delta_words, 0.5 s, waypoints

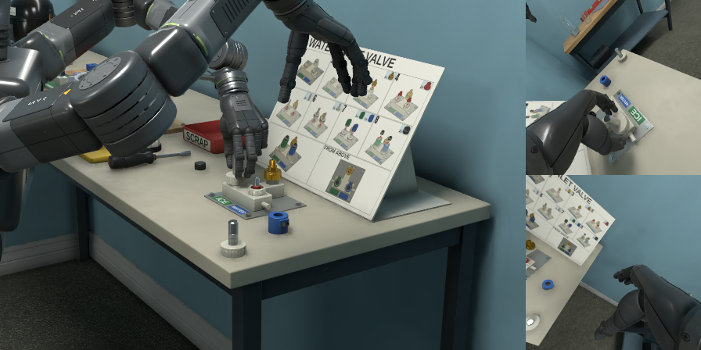R 83 282 1261, 0 100 0, 85 0 52, 96, tips 15 -12 123, 21 106 124, 4 106 125, -13 107 122, -28 104 102. L -45 502 1584, 0 100 0, -39 -1 92, 48, tips 15 -15 124, 24 -78 126, 6 -79 126, -10 -41 66, -21 -39 59. Camera 564, 0 31 95, 100 -1 0

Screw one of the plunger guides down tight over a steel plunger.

R near 1 L left 1 near 3 ccw 32 open 1t500500500i500500500r500501500l500500500
